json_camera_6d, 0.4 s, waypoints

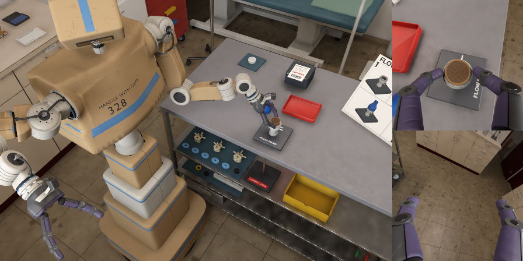R -288 253 850, 73 68 1, -40 45 -80, 126, tips 0 -74 146, 0 74 147. L 343 -46 1508, 64 63 44, -30 74 -61, 49, tips 0 33 146, 0 -32 146. Base. Camera 2042, -6 -65 -76
{"right": {"position": [-0.288, 0.253, 0.850], "rotation": [0.553, -0.577, -0.601, -0.402, 0.446, -0.799], "gripper": 0.126, "thumb": [0.000, -0.074, 0.146], "index": [0.000, 0.074, 0.147]}, "left": {"position": [0.343, -0.046, 1.508], "rotation": [0.704, -0.257, -0.662, -0.300, 0.736, -0.606], "gripper": 0.049, "thumb": [0.000, 0.033, 0.146], "index": [0.000, -0.032, 0.146]}, "base": [0.000, 0.000, 0.000]}

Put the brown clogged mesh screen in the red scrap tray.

{"right": {"position": [-0.287, 0.253, 0.850], "rotation": [0.553, -0.578, -0.600, -0.402, 0.445, -0.800], "gripper": 0.126, "thumb": [0.000, -0.074, 0.146], "index": [0.000, 0.074, 0.147]}, "left": {"position": [0.344, -0.046, 1.507], "rotation": [0.706, -0.257, -0.660, -0.300, 0.736, -0.607], "gripper": 0.044, "thumb": [0.000, 0.030, 0.146], "index": [0.000, -0.030, 0.147]}, "base": [0.000, 0.000, 0.000]}
